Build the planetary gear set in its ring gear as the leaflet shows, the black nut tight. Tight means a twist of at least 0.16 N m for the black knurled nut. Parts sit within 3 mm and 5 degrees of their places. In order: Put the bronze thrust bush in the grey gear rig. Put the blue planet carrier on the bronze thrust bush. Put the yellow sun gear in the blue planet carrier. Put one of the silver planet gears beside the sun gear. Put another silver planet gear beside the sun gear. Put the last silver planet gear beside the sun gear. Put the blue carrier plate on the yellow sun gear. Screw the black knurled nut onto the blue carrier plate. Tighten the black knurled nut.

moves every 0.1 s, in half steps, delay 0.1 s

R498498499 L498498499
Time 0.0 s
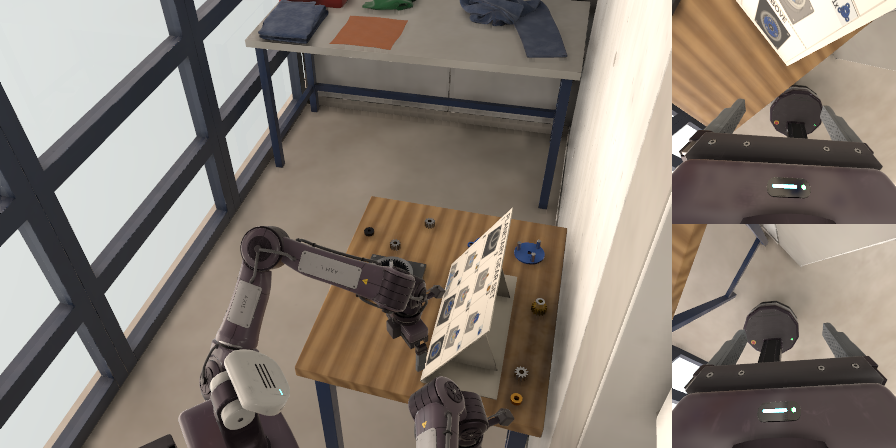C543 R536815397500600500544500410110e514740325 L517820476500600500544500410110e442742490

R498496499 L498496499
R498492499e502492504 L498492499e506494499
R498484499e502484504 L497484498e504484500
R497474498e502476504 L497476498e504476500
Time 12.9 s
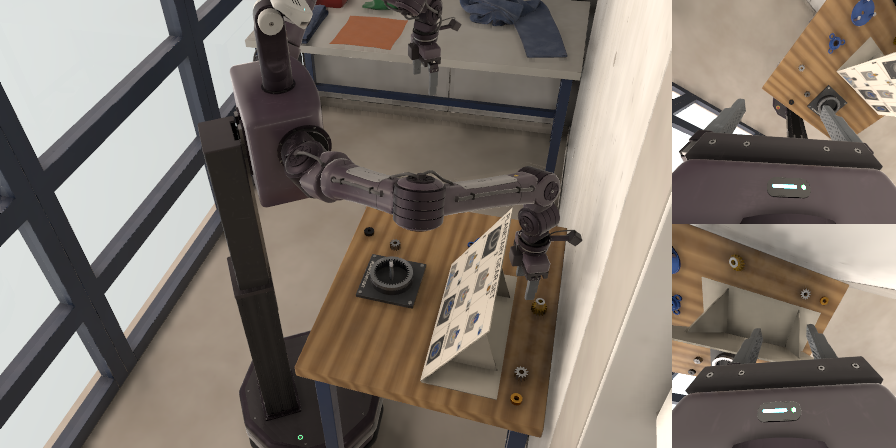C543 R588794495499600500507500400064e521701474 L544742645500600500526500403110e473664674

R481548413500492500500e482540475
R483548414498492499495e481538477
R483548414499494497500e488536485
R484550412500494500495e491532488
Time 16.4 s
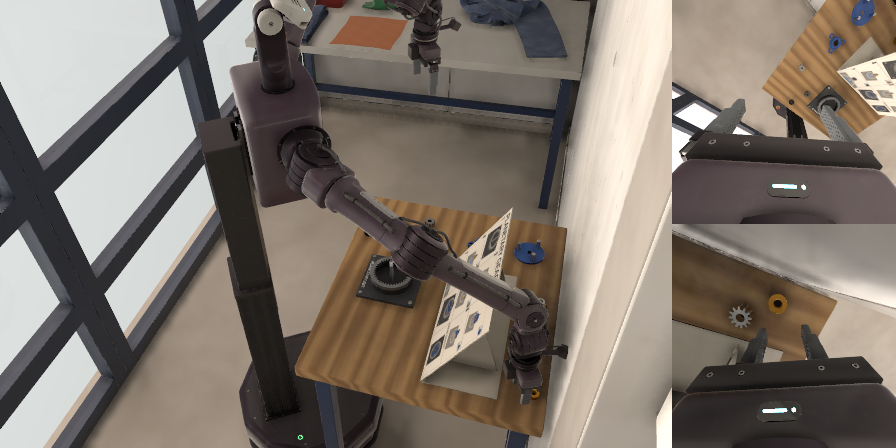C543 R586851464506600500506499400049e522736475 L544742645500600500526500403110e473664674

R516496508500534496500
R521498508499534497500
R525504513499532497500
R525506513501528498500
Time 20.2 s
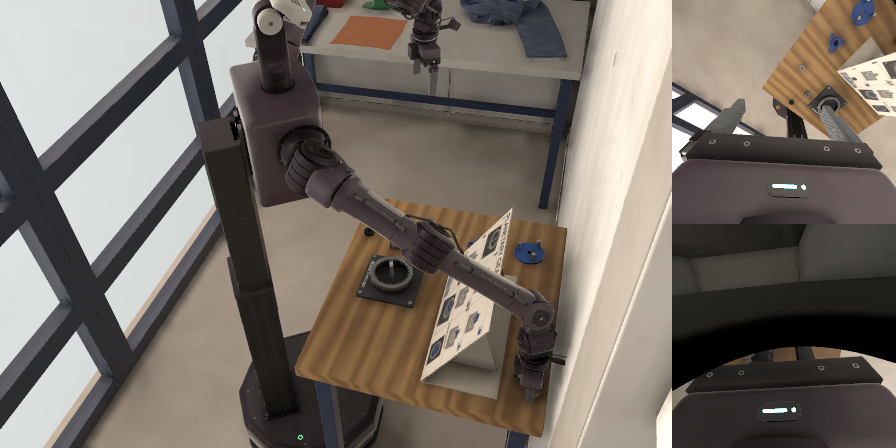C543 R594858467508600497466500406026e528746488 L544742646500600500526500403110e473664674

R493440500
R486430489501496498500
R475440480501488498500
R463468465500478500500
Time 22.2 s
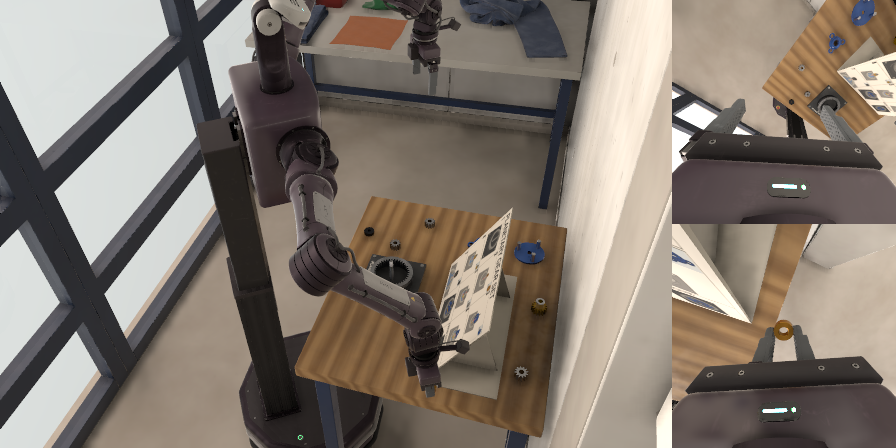C543 R528840465509600501513500401026e474714450 L544742645500600500526500403110e473664674

R449480593502482501500
R449480593502482501500e491500499
R449482593500482500500
R453482595500482500500
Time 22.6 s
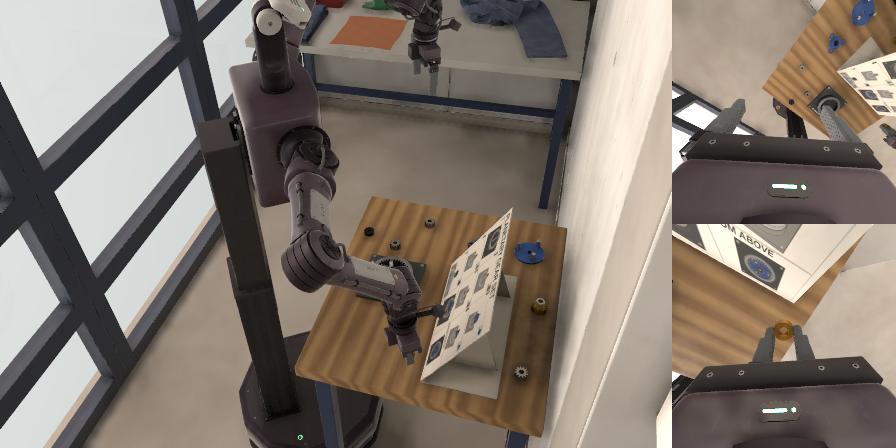C543 R517836485508600502527500404026e471712450 L544742645500600500526500403110e473664674

R459482597500482500500
R473484601500484500500
R484486603500486500500
R496488606500488500500
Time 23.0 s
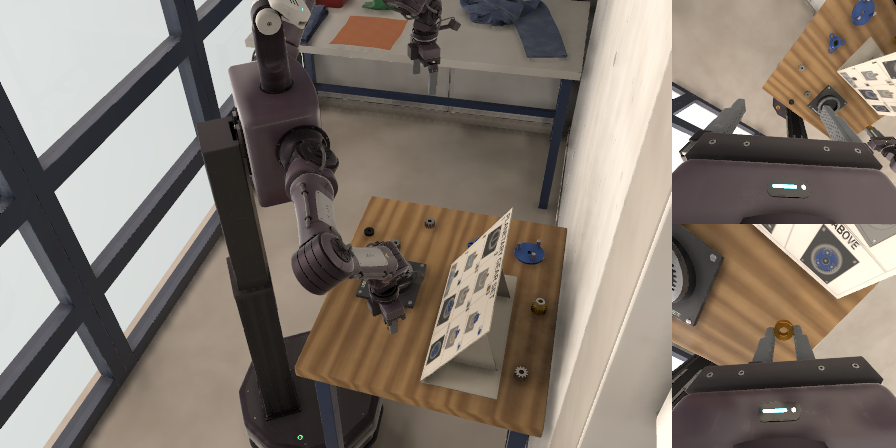C543 R509832507508600503539500408026e478715451 L544742645500600500526500403110e474664674

R505490606502488501500
R508490606500488500500
R509490604500490500500e634554580
R510488605500490500500e627546599
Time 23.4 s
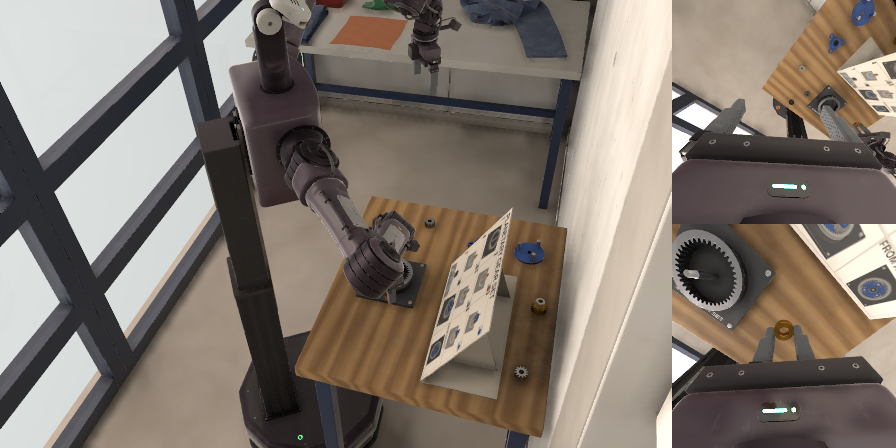C543 R510830530508600504548500412026e502727459 L544742645500600500526500403110e474664674

R510488605498490499500
R505490606500490500500
R506492600500490500500
R505496583500492500500
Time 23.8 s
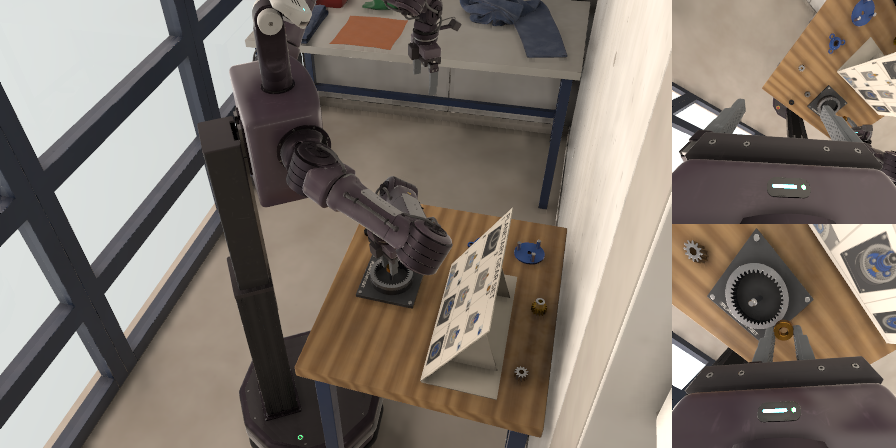C543 R513828553508600505554500416026e527737482 L544742646500600500526500403110e473664674

R503504560500494500500
R502518532e513510536
R501526510e503506514
R497518501e497508501
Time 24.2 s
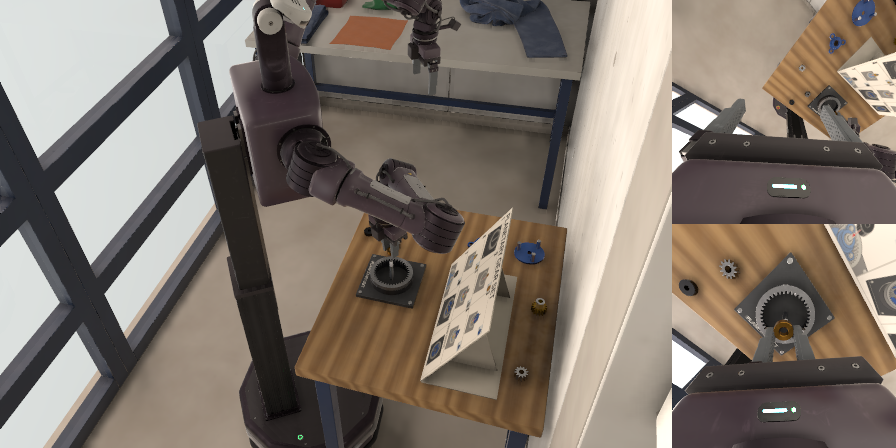C543 R514830567507600504558499419026e534741497 L544742646500600500526500403110e473664674

R497506498e498504496
hold
hold
hold
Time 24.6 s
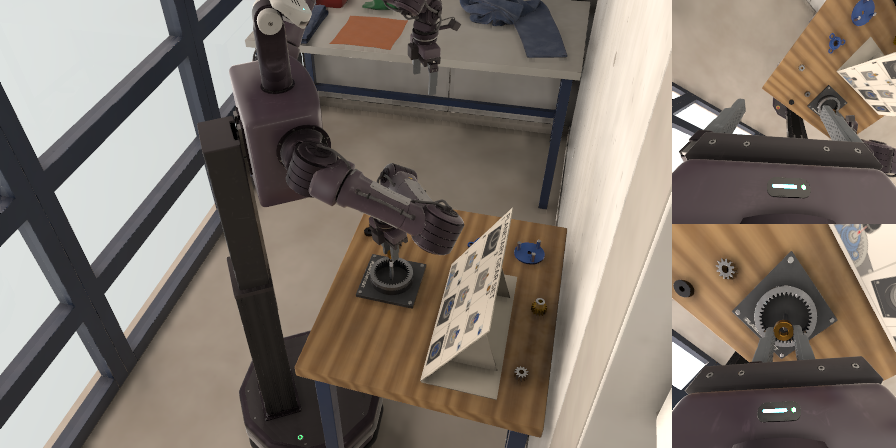C543 R514832567507600505558500419026e534742497 L544742646500600500526500403110e473664674

hold
hold
R501500498
hold
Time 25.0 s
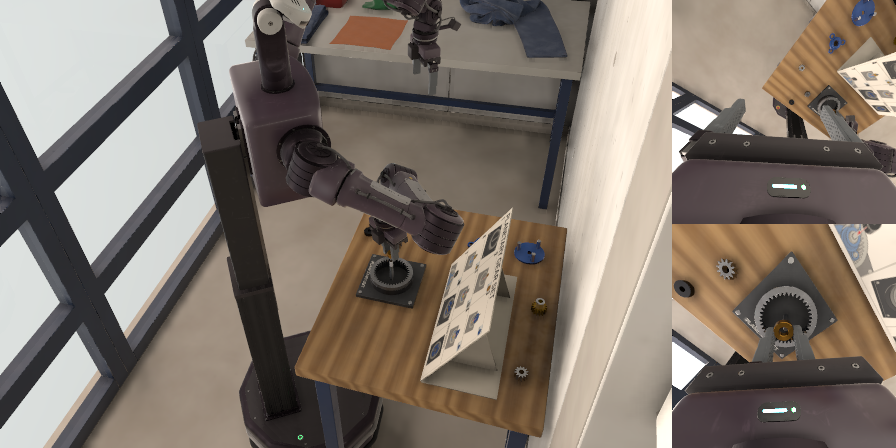C543 R514832567507600505558500419026e534742497 L544742646500600500526500403110e473664674

R498500499
hold
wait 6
R493512493
R488522488
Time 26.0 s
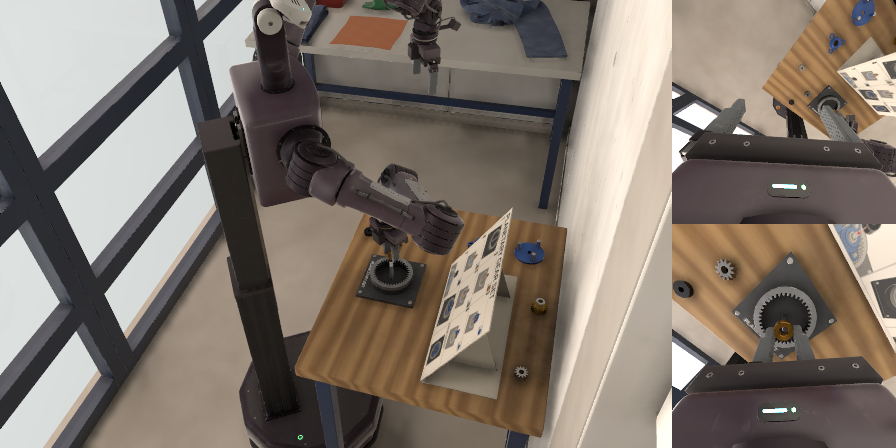C543 R514833567507600505558500419026e534742497 L544742646500600500526500403110e473664674

R491524492
R495520497
R498518499
R498518499
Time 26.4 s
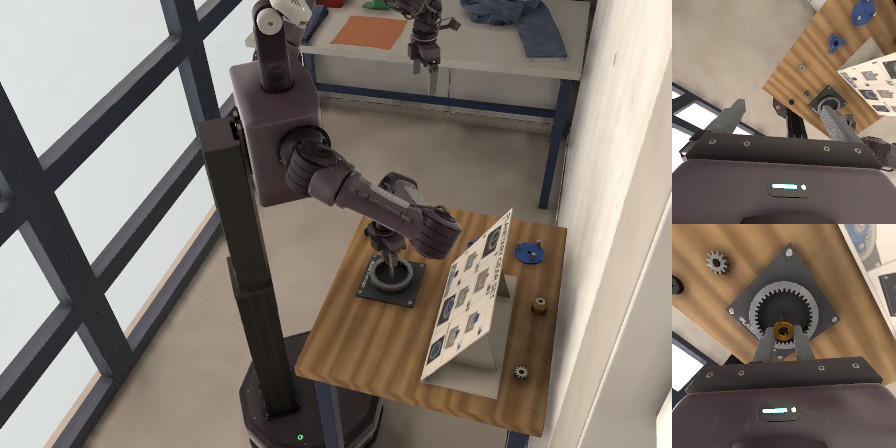C543 R513838565507600505558500419026e532744496 L544742646500600500526500403110e473664674

R497522501
R497524501
R498528499
R498530499
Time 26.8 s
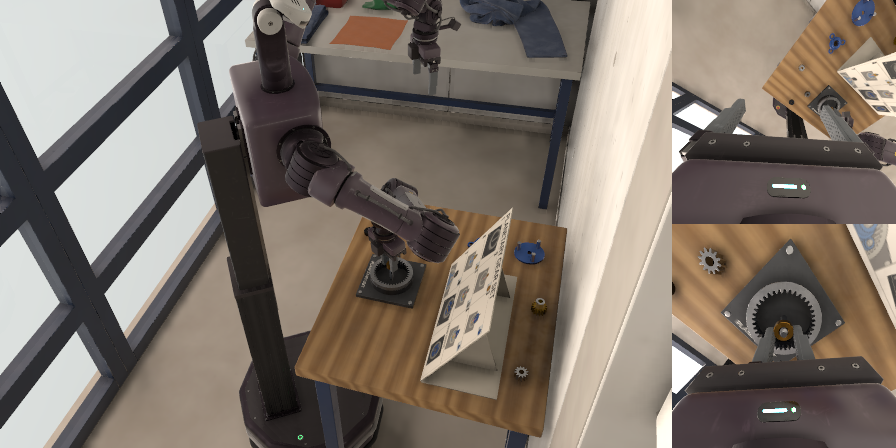C543 R513843565507600505558500419026e532747496 L544742646500600500526500403110e473664674

R496530500
R497530501e499508506
R498530499e500506507
R498526499
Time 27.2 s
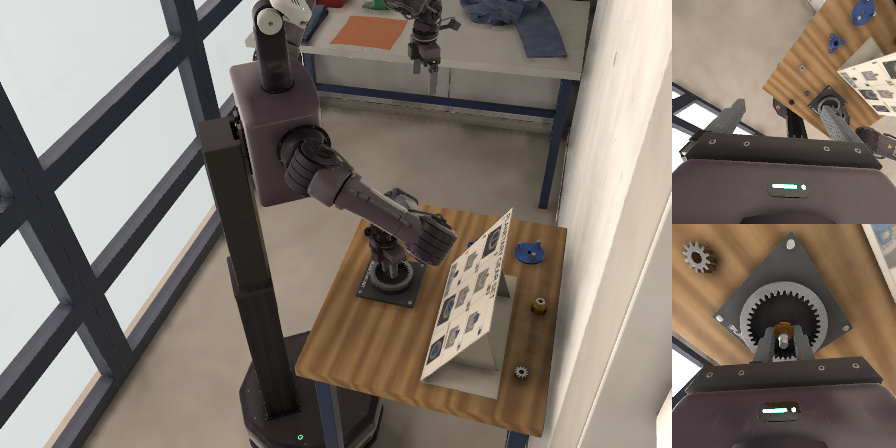C543 R513850565507600505558500419026e531749497 L544742646500600500526500403110e473664674

R498522499
R498518499
hold
hold
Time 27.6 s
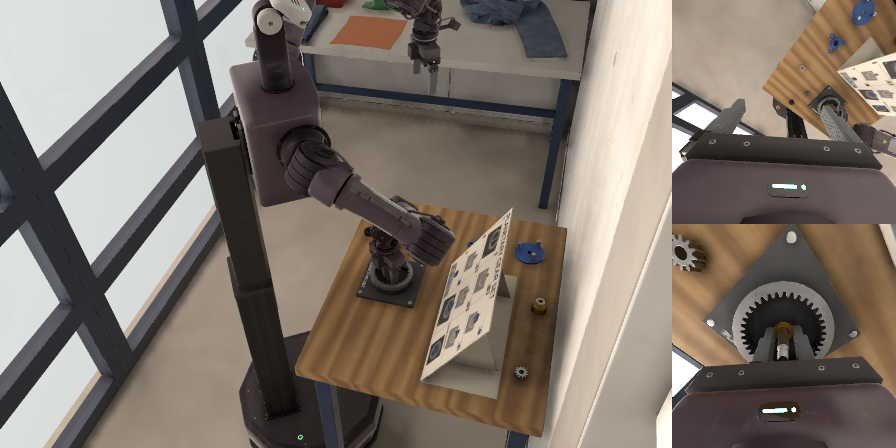C543 R513855565507600505558500419026e530751497 L544742646500600500526500403110e473664674

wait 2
R498500499500500500510
R498496499500500500507
R497470498499500502500
R497440498497500505500
R496422500496500507500e517468506
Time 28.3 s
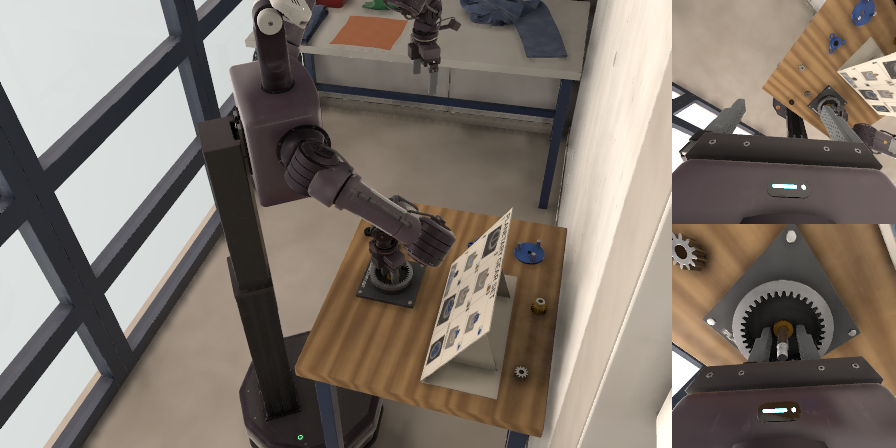C543 R513853565507600505558500419036e530751497 L544742646500600500526500403110e473664674

R497418501493500507500e523464512
R498428499494500506500e518468513
R497444498495500504500e517466511
R497468498e513476510
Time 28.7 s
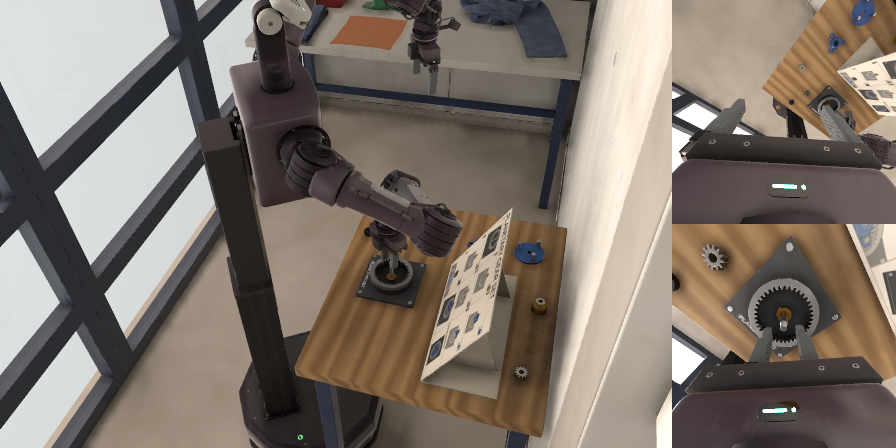C543 R513836565502600501558500419033e534744498 L544742646500600500526500403110e473664674

R497490498499500502500
hold
hold
B500500501
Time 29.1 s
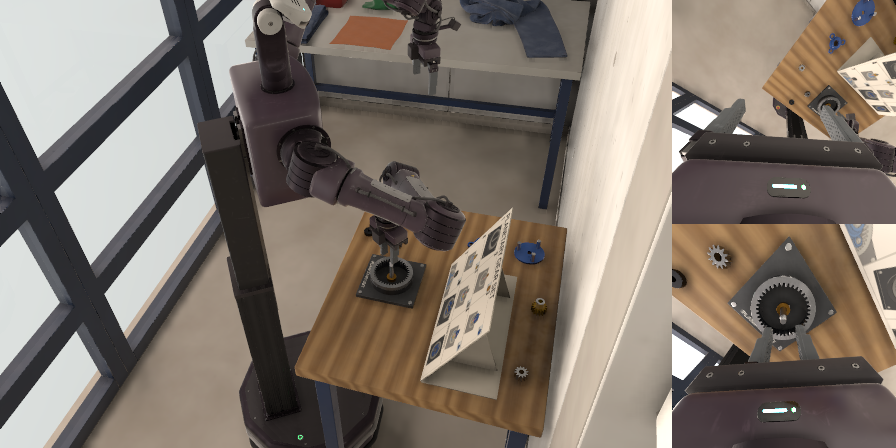C543 R513832565500600500558500419033e535740499 L544742646500600500526500403110e473664674

B501502508
B504505522
B507508538
B509510551
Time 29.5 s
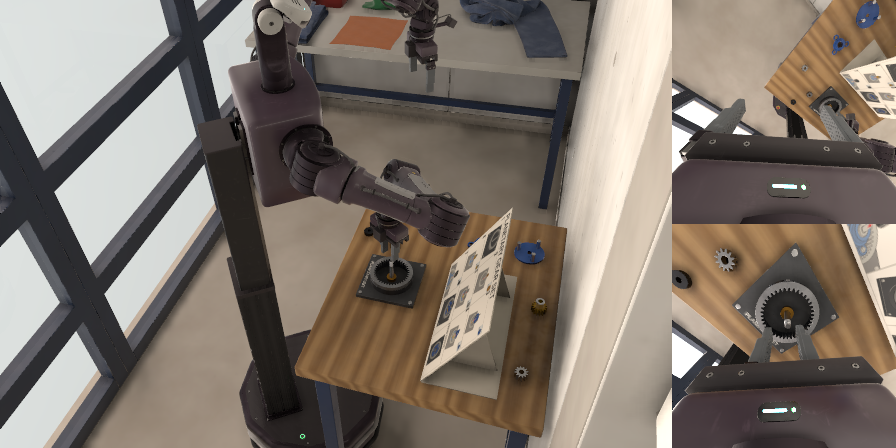C543 R513832569500600501562500422033e538740503 L541742651500600501530501405110e471664676

B510513561
B511514567
B511515569
B510514567
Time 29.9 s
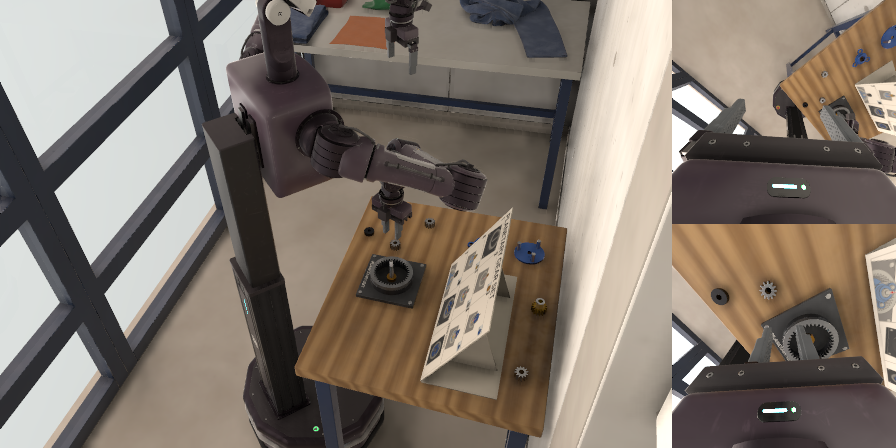C543 R516832592500600500576500435033e552741528 L528742678500600500548500412110e455664687

B510513561
B508511552
B506508539
B504505524
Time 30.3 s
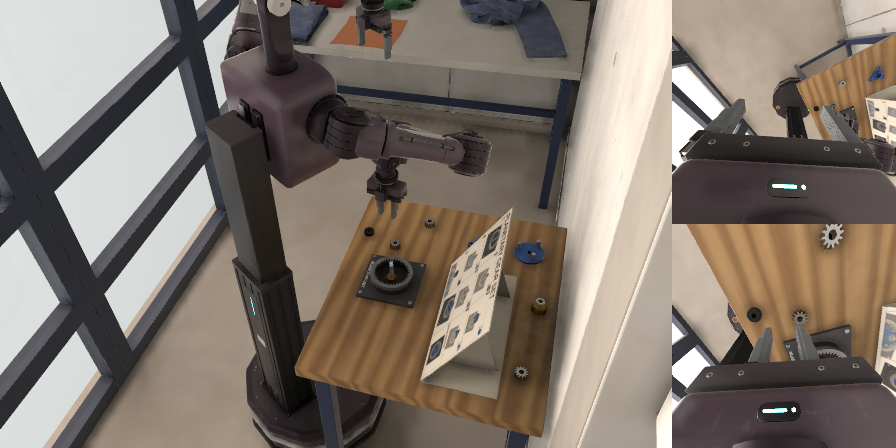C543 R514832611500600500586500449033e561741557 L510742698500600500562500422110e436664695

B502502510
hold
hold
hold
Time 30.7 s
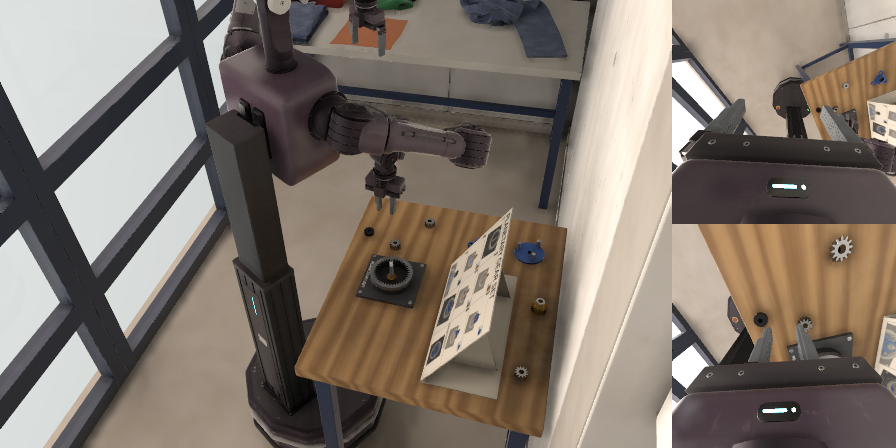C543 R513832614500600500588500452033e562740564 L507742701500600500565500424110e431664696

hold
hold
R524502499500492500504
R555508494500484500511
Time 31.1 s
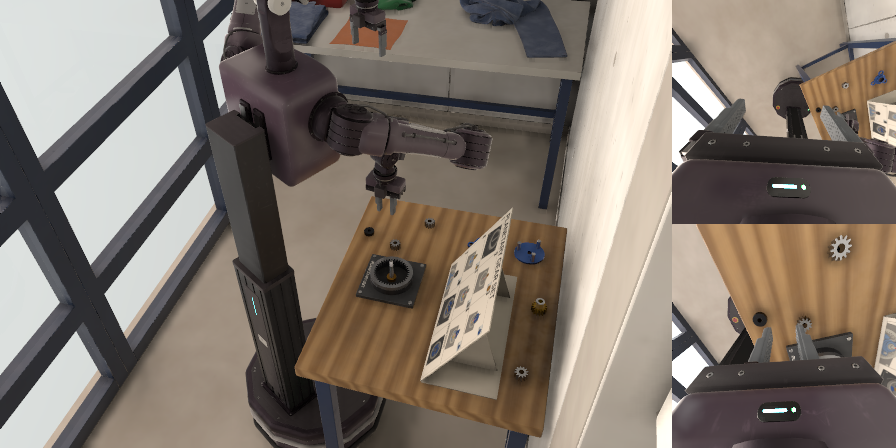C543 R514832614500600500588500452033e562741564 L507742701500600500565500424110e431664696

R581512491500478500500
R595512491500474500518
R602512490500472500500
R602514490500472500515
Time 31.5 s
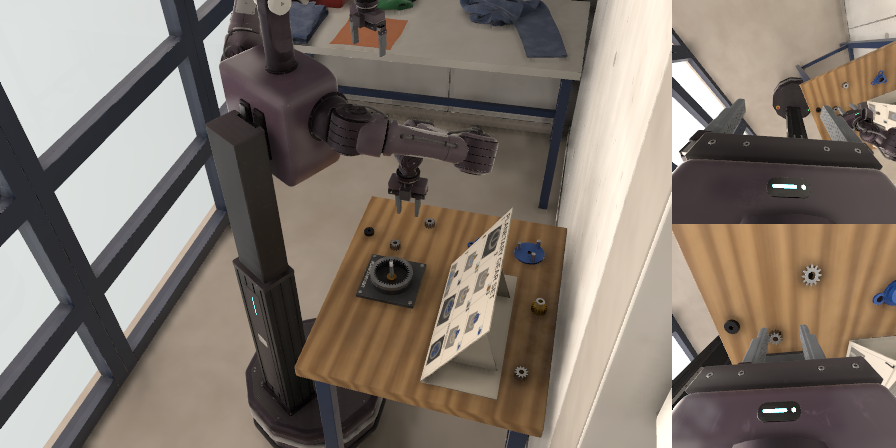C543 R533835613500600500595500468051e563736554 L507742701500600500565500424110e431664696

R601512492501476498500e501478479
R602510495501480498507
R602508495500488500500
R600508494500494500507
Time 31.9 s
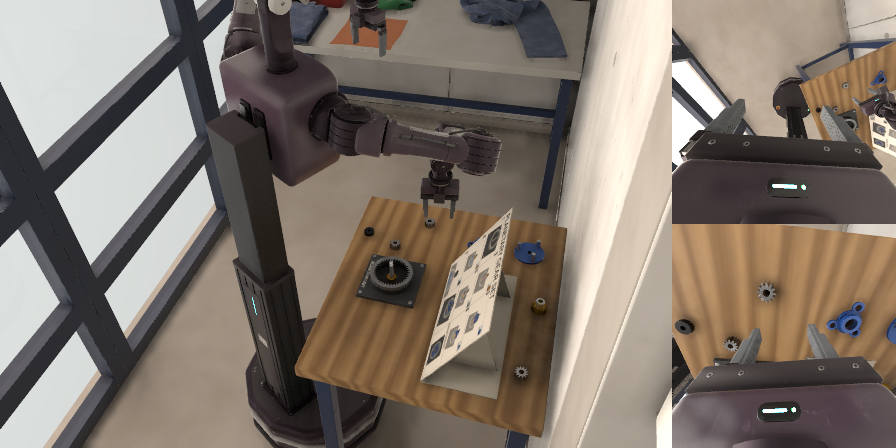C543 R556838611500600500599500485067e564732548 L507742701500600500565500424110e431664696

R602506495501496498500
R602506495501496498507
R601506492
R599506488498496499507
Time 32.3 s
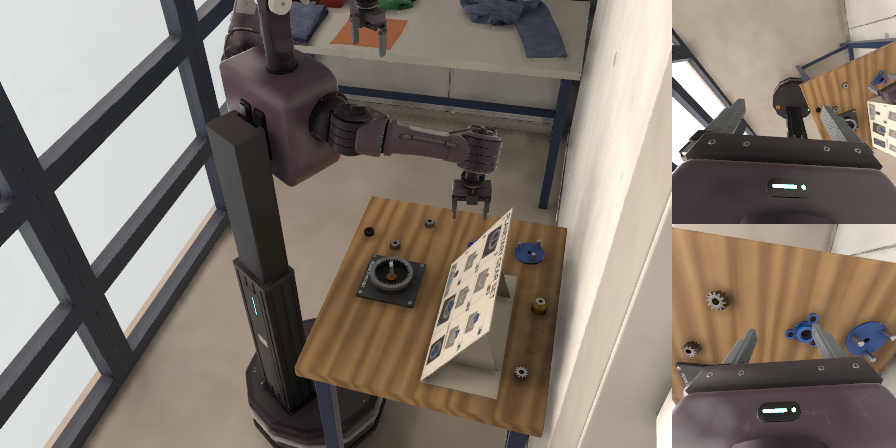C543 R579840610500600500599500488080e564731548 L507742701500600500565500424110e431664696

R599504481e504498535
R595504472501496498503e505498534
R591502455
R583498441501498498500
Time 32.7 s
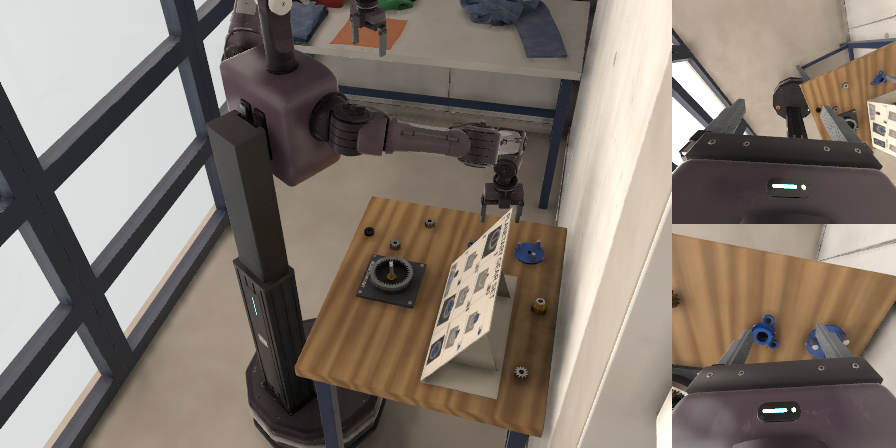C543 R601842605500600500600500491090e565731553 L507742701500600500565500424110e431664696

R573500432
R562504435
R539518456
R517528480498498499500
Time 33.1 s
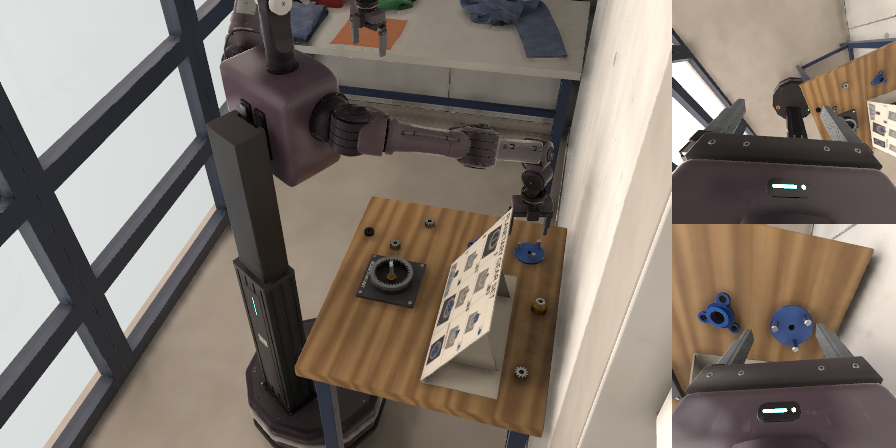C543 R617843591500600500600500491090e564732554 L507742700500600500565500424110e431664696

R503520495
hold
R496498500
hold
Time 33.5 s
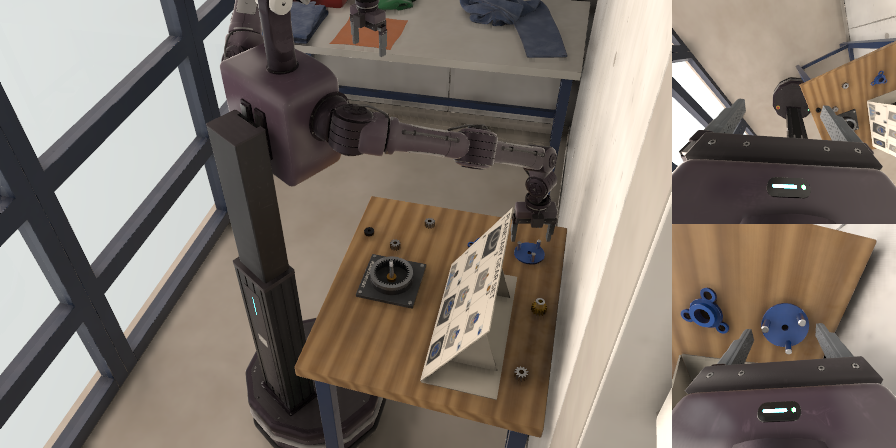C543 R619847589500600500600500493090e564736558 L507742701500600500565500424110e431664696

hold
hold
R496498500
hold
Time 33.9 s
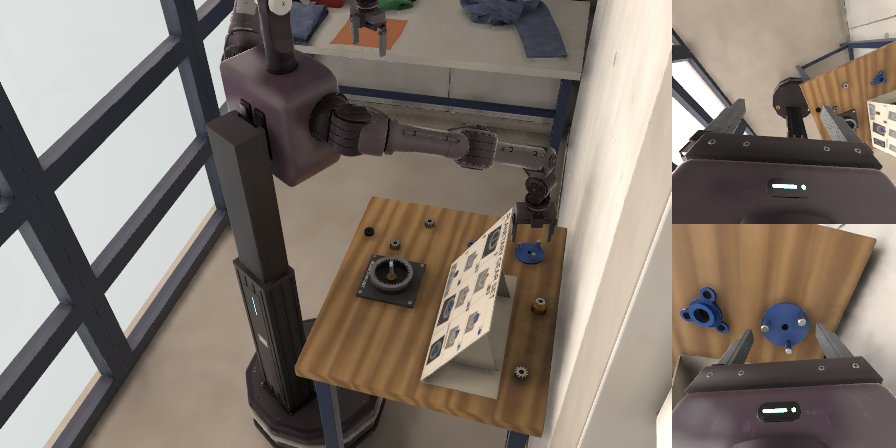C543 R619847589500600500600500493090e564736558 L507742701500600500565500424110e431664696

R493496500
hold
hold
hold
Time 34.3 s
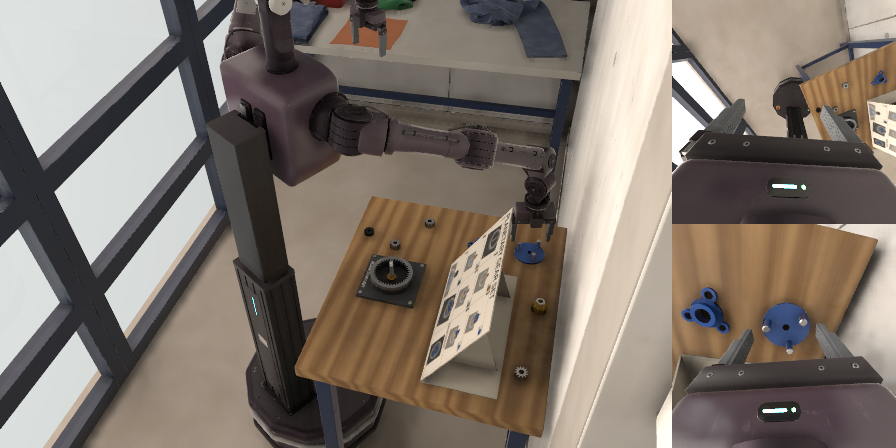C543 R618847589500600500600500493090e564736557 L507742701500600500565500424110e431664696

hold
R495510504500490500500
R496524507500480500500
R495530504500484500500
R494524501
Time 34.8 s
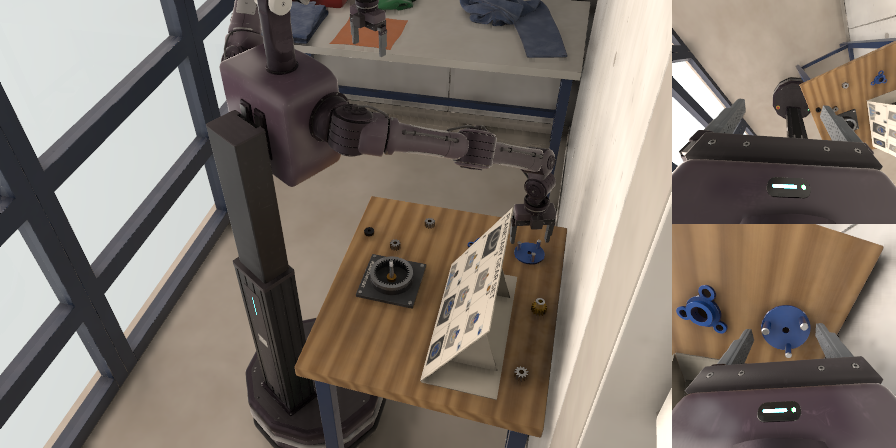C543 R619850590500600500600500500090e563738560 L507742701500600500565500424110e431664696

R496512500
R496502500501500498500
hold
R496496500500500500468
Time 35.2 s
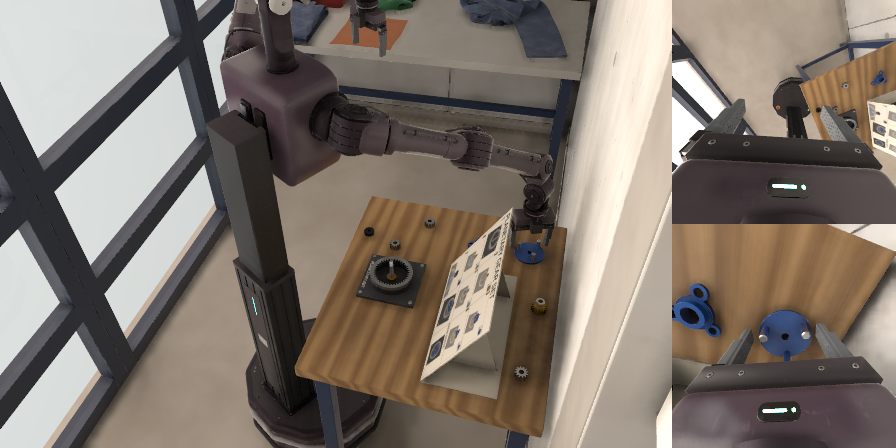C543 R619854590500600500600500503090e562740562 L508742701500600500565500424110e431664696

R496496500
hold
hold
hold
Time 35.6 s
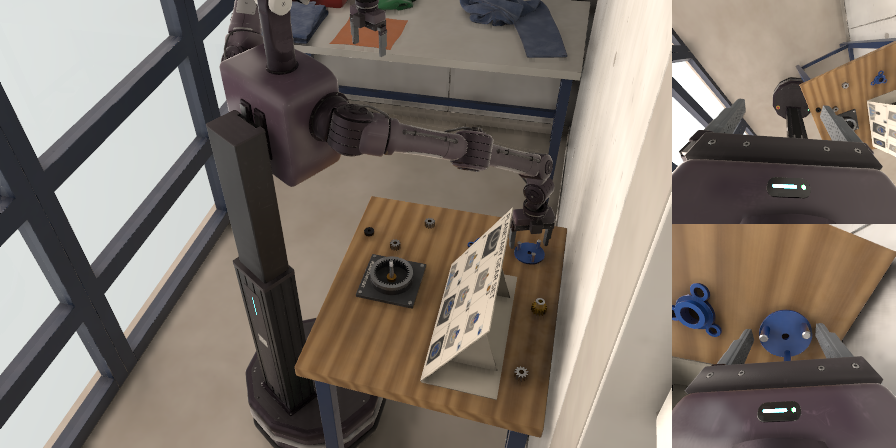C543 R619854590500600500600500503085e562740562 L507742701500600500565500424110e431664696

hold
hold
hold
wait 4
R496468500
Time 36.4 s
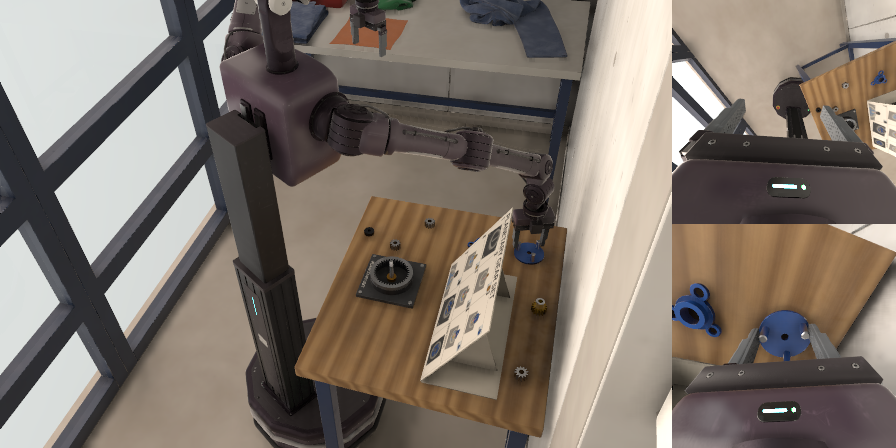C543 R619854590500600500600500503070e562740562 L507742701500600500565500424110e431664696

R494440499
R491418499
R481410500e508442460
R468404502500496500500
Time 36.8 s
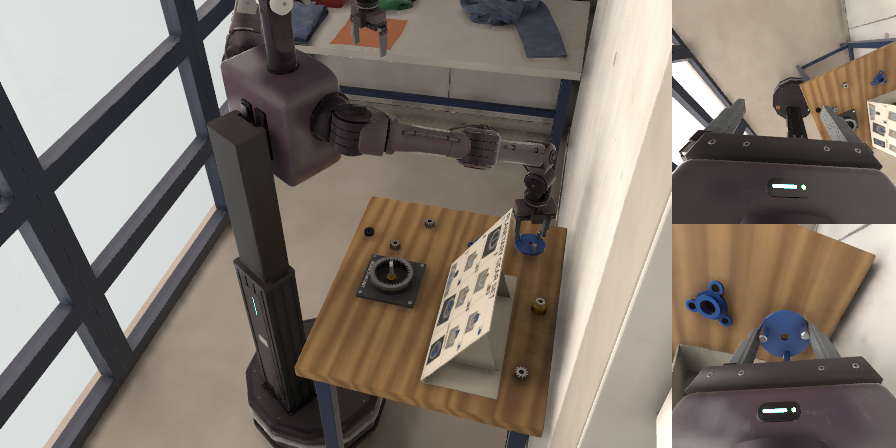C543 R618841590500600500600500503070e564733555 L508742701500600500565500424110e431664696

R453406499500492500500
R438412497500494500500
R427422497
R415440497
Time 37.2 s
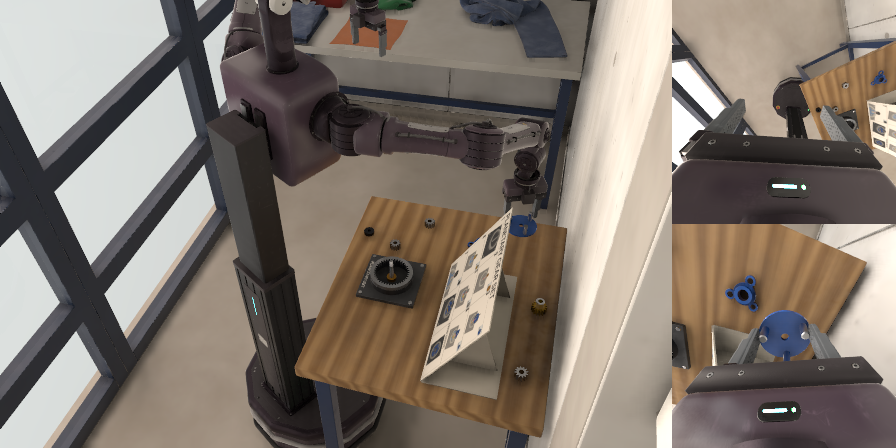C543 R607822590501600500600499506070e563721540 L507742701500600500565500424110e431664696

R404456495499504502500
R397476495
R394490496500502500500e484498464
R393502495500502500500e486502470
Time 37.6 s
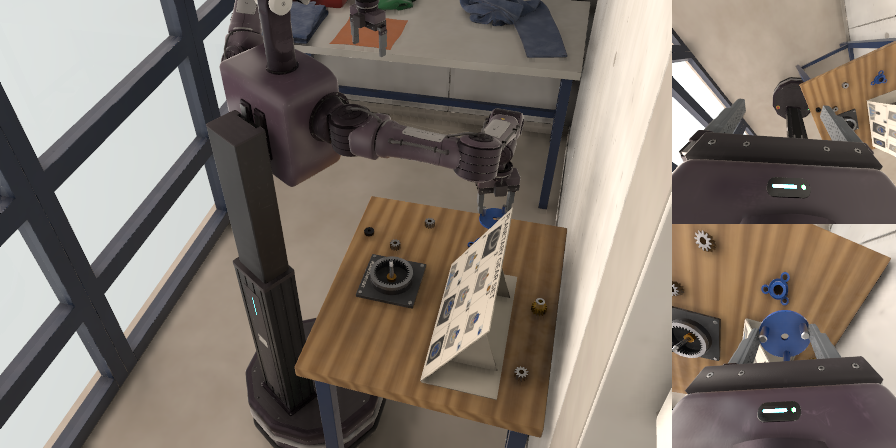C543 R586815589500600500600500505070e558719527 L507742701500600500565500424110e431664696

R394508493e489504479
R398514494499502502500e492508486
R407516494e497506493
R426516494
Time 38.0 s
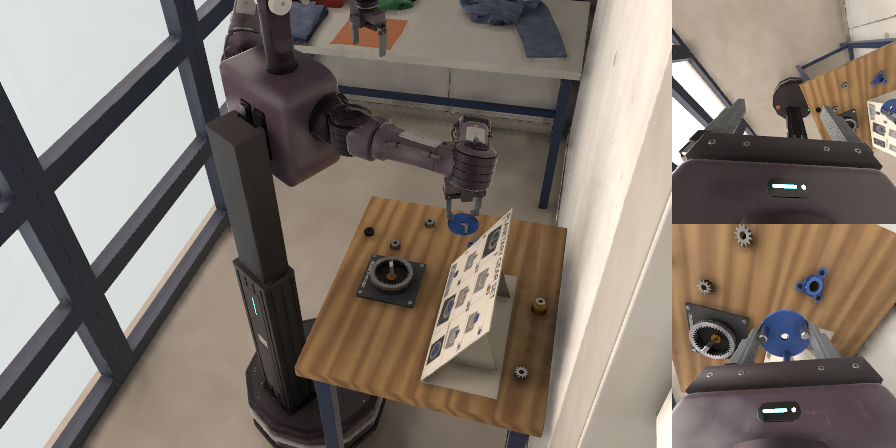C543 R564818588500600500600500503070e555719521 L507742701500600500565500424110e431664696

R448510496
R471504498
hold
hold
